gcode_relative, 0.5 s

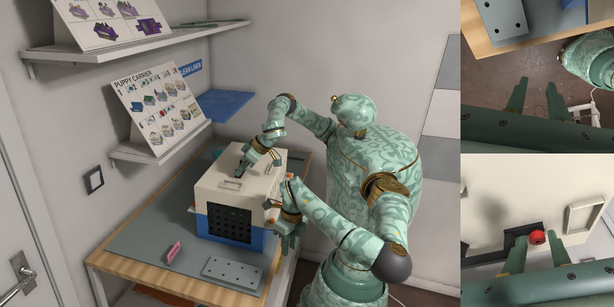R 536 42 1158, 53 -21 -82, 37 93 0, 34. L 398 302 1019, 0 2 -100, -76 -65 -1, 30. Base. Camera 597 1039 1728, -2 -89 -45, -100 3 -1

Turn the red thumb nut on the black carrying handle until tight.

T1 G91 G1 X2.2 Y0.8 Z-0.2 A-2.0 B7.9 C18.9 S34.2
